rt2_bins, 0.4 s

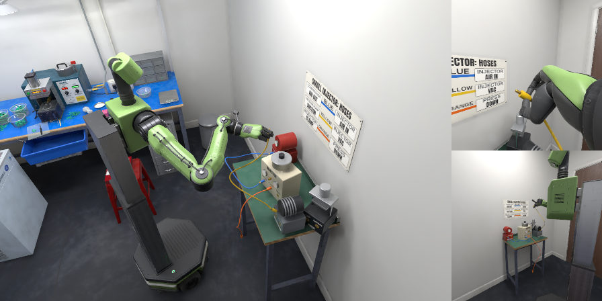R 487 -503 1295, 67 -39 -63, 3 -84 55, 2, tips 18 33 106, 19 56 107, 6 45 63, -10 43 56. Base. Camera -265 -1254 2131, 42 63 -65, 79 -60 -7

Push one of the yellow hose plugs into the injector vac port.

0 124 128 98 134 146 126 255 128 128 128 128 128 128 128 128 128 128 128 128 128 128 128
